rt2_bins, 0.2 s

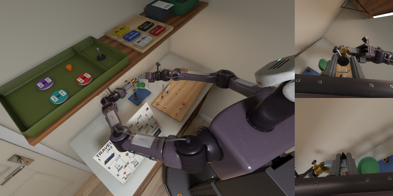R 734 163 217, 64 68 -35, 29 -64 -71, 12. L 688 266 235, 42 -91 0, -74 -34 58, 31. Base. Camera 15 390 988, 55 -20 -81, -41 -91 -5

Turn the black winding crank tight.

0 128 128 128 128 128 128 254 126 132 128 128 127 128 165 128 128 128
